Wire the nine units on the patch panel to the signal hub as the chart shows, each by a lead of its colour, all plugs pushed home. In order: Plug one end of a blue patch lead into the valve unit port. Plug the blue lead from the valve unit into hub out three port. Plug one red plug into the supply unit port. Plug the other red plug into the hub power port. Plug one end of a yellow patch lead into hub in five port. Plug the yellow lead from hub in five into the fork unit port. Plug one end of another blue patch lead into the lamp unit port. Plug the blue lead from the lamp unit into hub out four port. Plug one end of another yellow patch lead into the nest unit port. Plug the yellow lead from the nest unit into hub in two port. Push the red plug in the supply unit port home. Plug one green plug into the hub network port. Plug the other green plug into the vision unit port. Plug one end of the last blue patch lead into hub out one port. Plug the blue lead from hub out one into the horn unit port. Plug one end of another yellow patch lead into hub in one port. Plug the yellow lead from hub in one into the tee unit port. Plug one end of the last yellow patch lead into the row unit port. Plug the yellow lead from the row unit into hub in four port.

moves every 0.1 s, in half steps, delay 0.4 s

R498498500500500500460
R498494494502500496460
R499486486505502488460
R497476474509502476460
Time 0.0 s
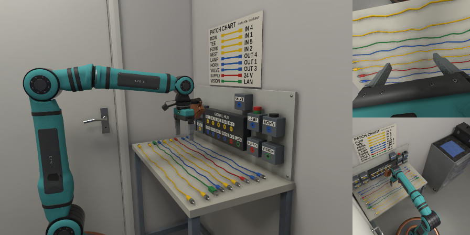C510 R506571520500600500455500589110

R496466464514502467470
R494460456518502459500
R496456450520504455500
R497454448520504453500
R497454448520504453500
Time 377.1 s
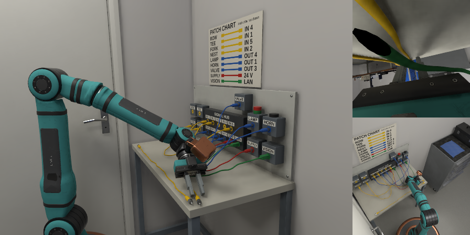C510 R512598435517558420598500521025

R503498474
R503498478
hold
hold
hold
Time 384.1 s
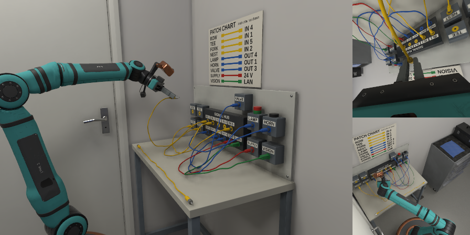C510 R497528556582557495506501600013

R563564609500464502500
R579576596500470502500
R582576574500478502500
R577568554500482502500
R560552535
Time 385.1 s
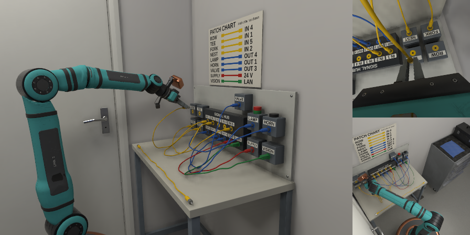C510 R515547591575559528464500593013

hold
hold
hold
hold
hold
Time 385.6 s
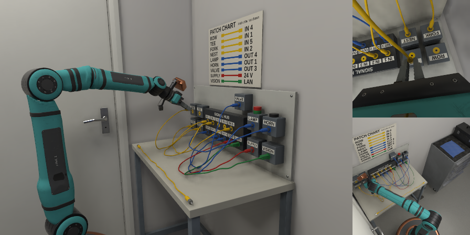C510 R517550592575559530463500593013

R498498496
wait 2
R514512503
R528528507
R539538514
R541538514500500502500
R537526512
R534514510
R530506509
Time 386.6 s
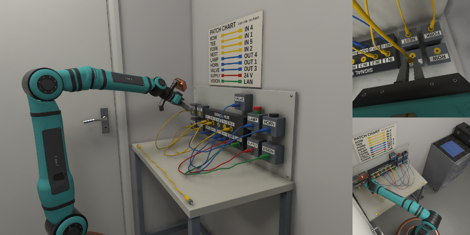C510 R519552593575560530463500593013

R524502507
R520500507
R520498505
R522498505
R522498507
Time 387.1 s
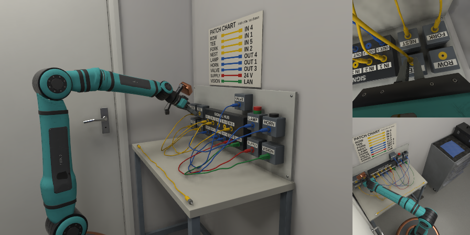C510 R526556596574560530463500593013

R520498505
R514498503
R514498503502500496500
hold
hold
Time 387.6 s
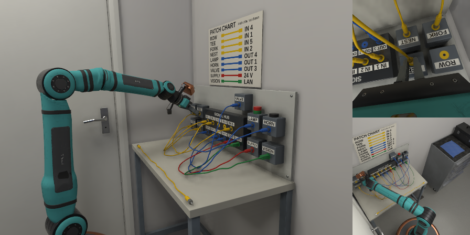C510 R529557597573561530463500593013

hold
R508498500
R504498498
R500498496
R496498496
R496498494
hold
R496498494
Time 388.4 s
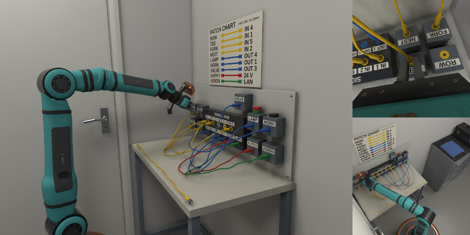C510 R529557597574561530463500593013

hold
hold
R496498496500502502515
R496498496500502502509
hold
R498496498498500500500
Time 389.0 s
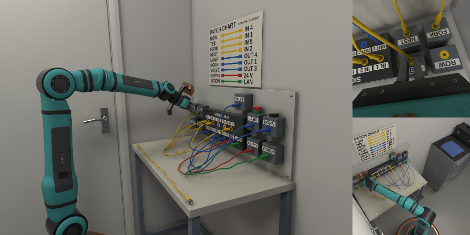C510 R529557597574559531462499593013

R490486496
R478464491500500498500
R453440482500500496500
R427424472502498496500
R405428467502488496500
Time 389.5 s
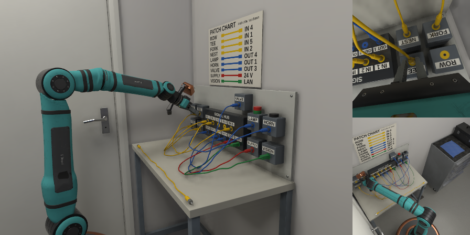C510 R528557596574560530463500593022

R396446465502472498500
R386470464500460498500
R378488462500450500500
R368496459500448500500
R362498457502446500500
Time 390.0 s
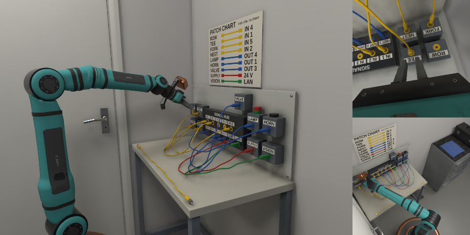C510 R516545592574558534459500591022

R362502459502446500500
R366506461502444500500
R374512466500444502500
R381518470500444502500
R391524475500444502500
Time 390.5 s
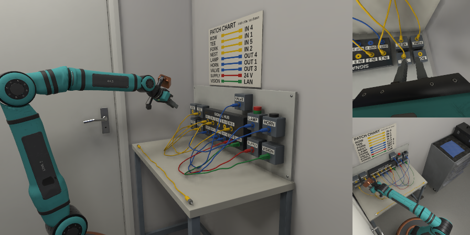C510 R492544584560558555432500573022

R401528479502444500500
R411536482502444500500
R419542486502444500500
R428548488502444502500
R436554493500444502500
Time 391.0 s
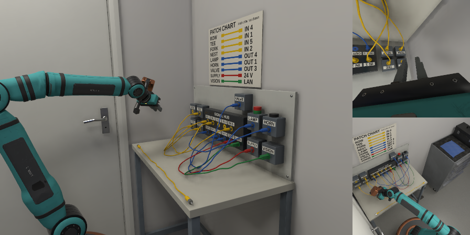C510 R471548578537558572411500546022

R444558495500444502500
R450562498500444502500
R454562500500444502500
R458560500500444502500
R460566502500448502500
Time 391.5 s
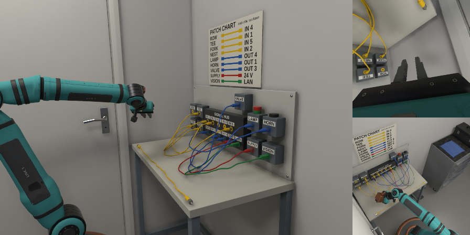C510 R457557576510558581401500512022

R460578506500454502500
R461588510500462502500
R467594514500474502500
R473584515500482502500
R481566513
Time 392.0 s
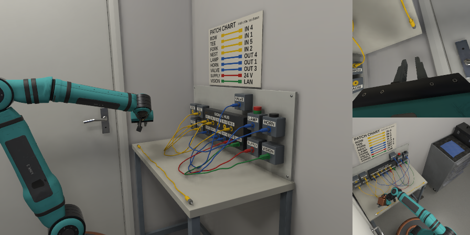C510 R450569576482557580402500478022

R488546509500494500500
R492528506
R496516504
hold
hold
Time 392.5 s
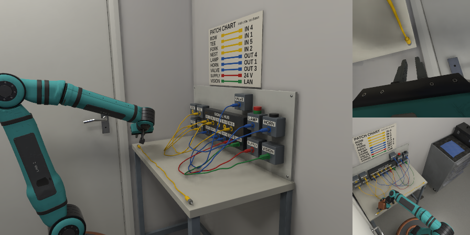C510 R445584579472557577406499466022

hold
hold
R496518506498498500500
R495536514498496500500
R493548518
R493548518498496498500
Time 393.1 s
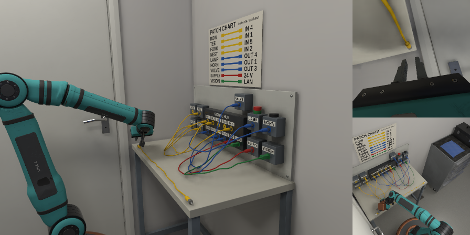C510 R445586580471557577406499466022

R493542512
R496536506
R498528502500498500500
R498520500
R498512500
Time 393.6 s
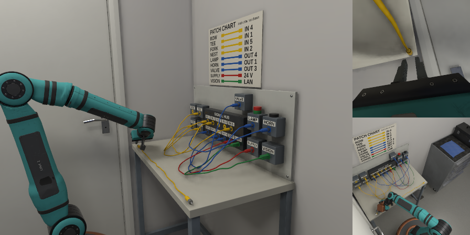C510 R444594582470558576407499464022

hold
hold
hold
R500498498500500500478
hold
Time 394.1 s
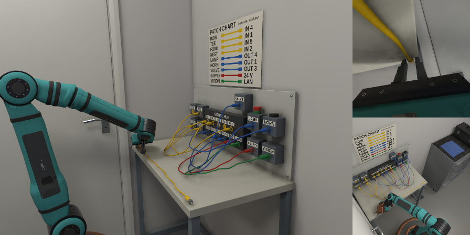C510 R444598583469558575407499463022

hold
hold
R498498500
hold
hold
hold
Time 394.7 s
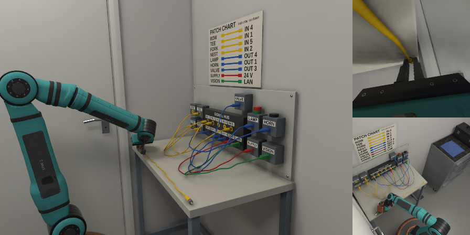C510 R444598583469558575407499463012

hold
hold
hold
hold
hold
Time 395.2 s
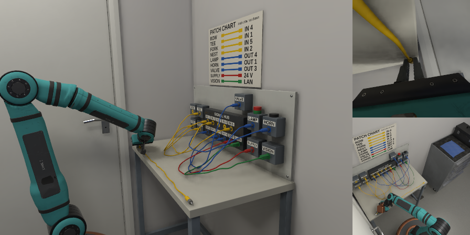C510 R444598583469558575407499463012

hold
hold
hold
hold
hold
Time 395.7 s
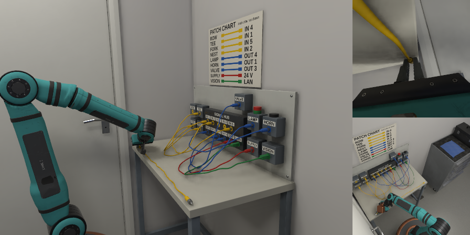C510 R444598583469558575407499463012

hold
hold
hold
hold
hold
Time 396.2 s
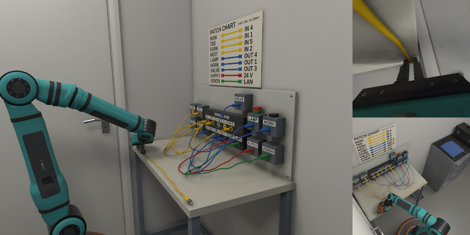C510 R444598583469558575407499463012

hold
hold
hold
hold
hold
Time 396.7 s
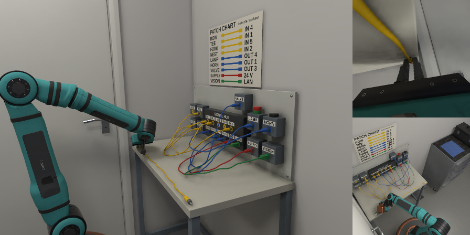C510 R444598583469558575407499463012

hold
hold
hold
hold
hold
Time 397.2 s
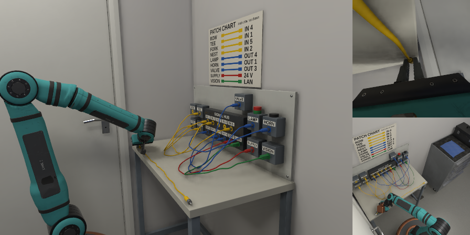C510 R444598583469558575407499463012

hold
hold
hold
hold
hold
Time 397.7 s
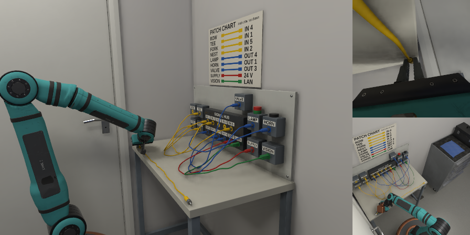C510 R444598583469558575407499463012

hold
hold
hold
hold
hold
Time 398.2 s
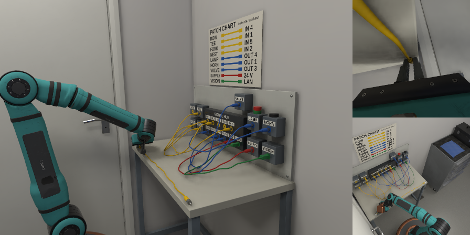C510 R444598583469558575407499463012

hold
hold
hold
hold
R506472494
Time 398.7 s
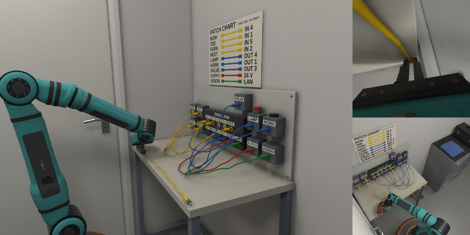C510 R444598583469558575407499463012

R517444489
R541412484500504500500
R567392479500510500500
R593386479500514500500
R609386477502518500500
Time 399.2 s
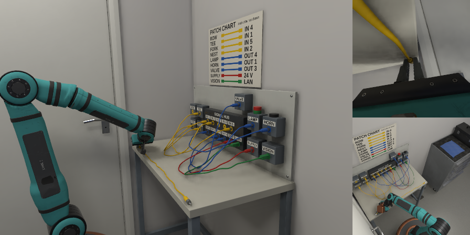C510 R444597583469558575407499463012

R617388478502520498500
R619390478502520498500
R621390480502520498500
R625392482502522498500
R631398486502522500500
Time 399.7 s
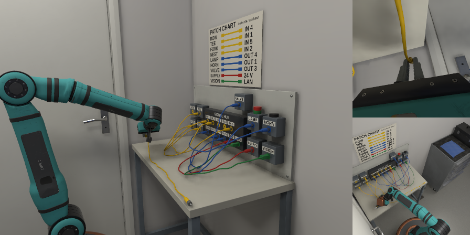C510 R458578579474558577405499469012

R635406491500524500500
R642414499500526500500
R646422507500528498500
R649430517502530498500
R647440531502534498500
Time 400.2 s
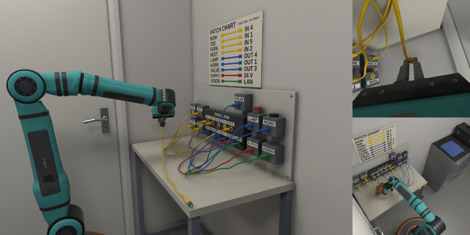C510 R482558576485558580402500482012

R625452556502540498500
R594462581500546498500
R549474607500552498500
R508484621500554498500
R478494627502556498500
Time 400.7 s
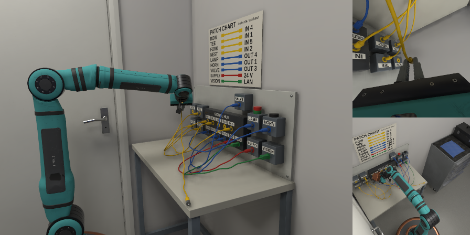C510 R509545579500558582400499500012

R462502620502556498500
R463508598502556498500
R468510571500556498500
R478512547500556498500
R482510531500556498500
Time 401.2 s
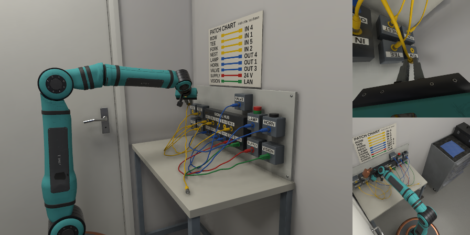C510 R517542599526559577405499532012

R487512523500554498500
R489514517500554500500
R491514514500554500500
R494512510500554500500
R496510506500552500500
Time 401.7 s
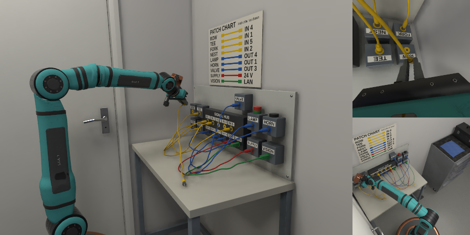C510 R512544611552559562423500564012

R496508504500546500500
R498506502500536498500
R498504500500526498500
R498502498500518498500
hold
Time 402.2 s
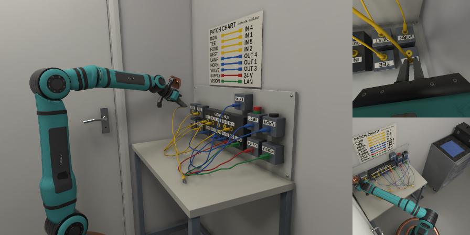C510 R511548613569560541449500586012

R498500498500506500500
hold
hold
hold
hold
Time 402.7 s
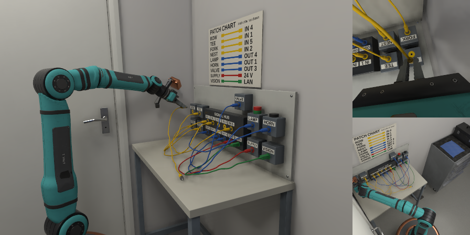C510 R511549614575559530462500593012

hold
hold
hold
hold
hold
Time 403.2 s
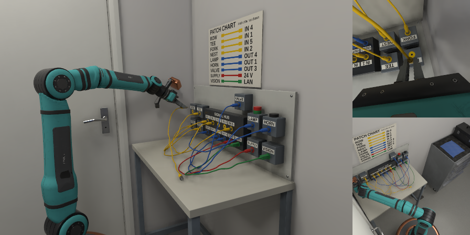C510 R511549614575560530463500593012

hold
R508514500
R518532505500500502500
R528542509
R530540509
R530526509
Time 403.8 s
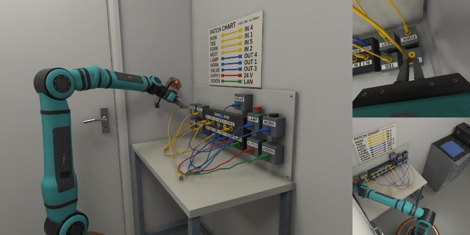C510 R511549614575560530463500593012

R526514507
R524506507
R522500507
R520498505
R520498505
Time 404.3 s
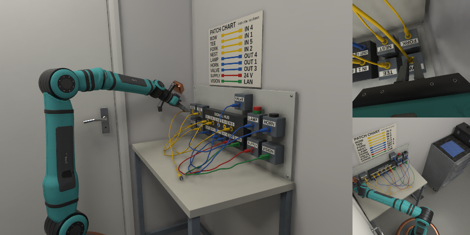C510 R516556616574560529463500593012

R522498505
R522498507
R520498505
hold
R514498503502500498500
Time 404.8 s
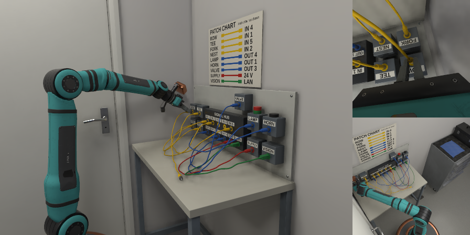C510 R519556617574561529463500593012

hold
hold
hold
R514498503502500496500
hold
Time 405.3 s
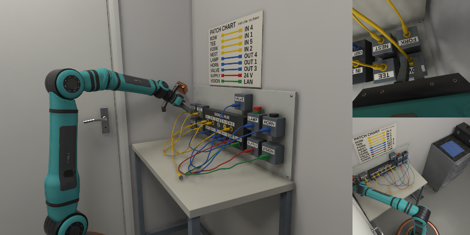C510 R520556618573562529463500593012

hold
R508498500
R504498498
R500498498
R496498496
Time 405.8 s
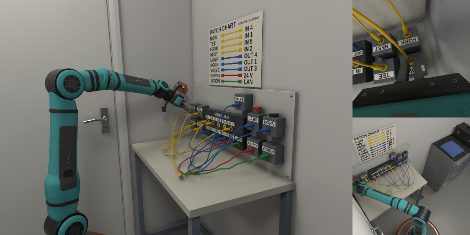C510 R520556618573562529463500593012

hold
hold
R496496496
hold
hold
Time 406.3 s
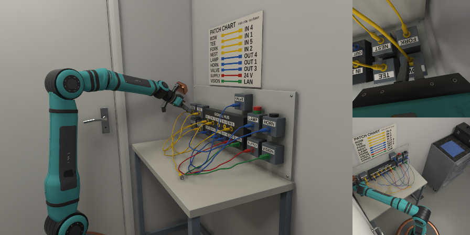C510 R520557618574560530463500593012

hold
hold
hold
hold
hold
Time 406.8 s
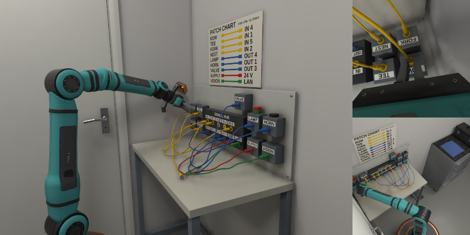C510 R520557618574560530463500593012

hold
hold
hold
hold
hold
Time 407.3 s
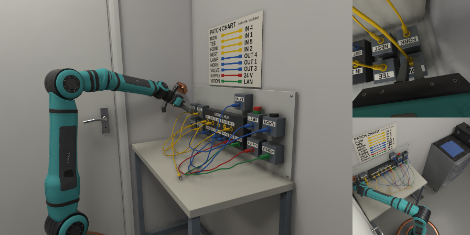C510 R520557618574560530463500593012

hold
hold
hold
hold
hold
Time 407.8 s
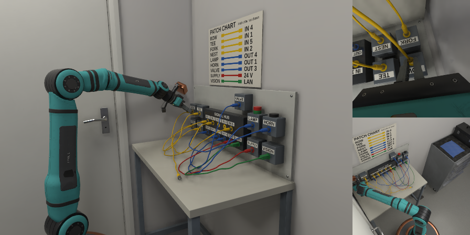C510 R520557618574560530463500593012

hold
hold
hold
hold
hold
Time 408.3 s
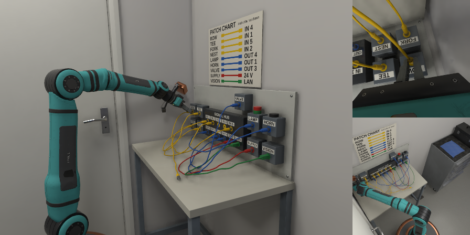C510 R520557618574560530463500593012

hold
hold
hold
hold
hold
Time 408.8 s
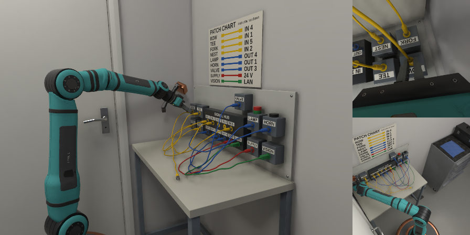C510 R520557618574560530463500593012

hold
hold
hold
hold
hold
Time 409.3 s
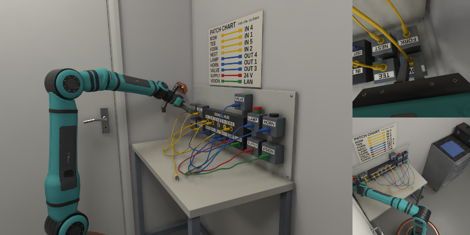C510 R520557618574560530463500593012

hold
hold
hold
hold
hold
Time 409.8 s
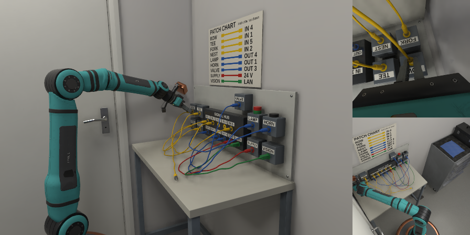C510 R520557618574560530463500593012

hold
hold
hold
hold
hold
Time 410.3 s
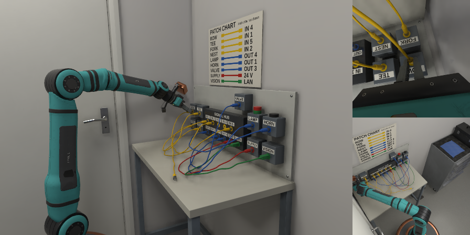C510 R520557618574560530463500593012

hold
hold
hold
hold
hold
